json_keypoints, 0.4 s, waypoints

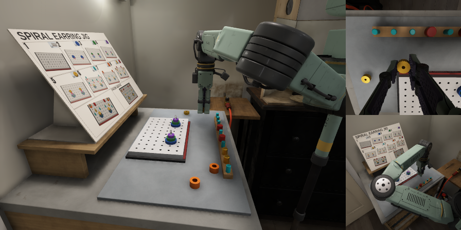R 586 -122 88, 0 0 -100, -1 100 0, 22. Base. Camera 601 588 345, 14 -91 -38, -99 -14 -1
{"arm": {"points": [585.9, -121.5, 207.8, 585.7, -143.1, 87.9, 585.4, -101.0, 87.7]}, "base": [0.0, 0.0, 0.000]}

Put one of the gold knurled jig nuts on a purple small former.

{"arm": {"points": [663.6, 17.1, 229.2, 668.5, 8.1, 109.2, 658.8, 25.9, 109.2]}, "base": [-0.1, 0.2, 0.000]}
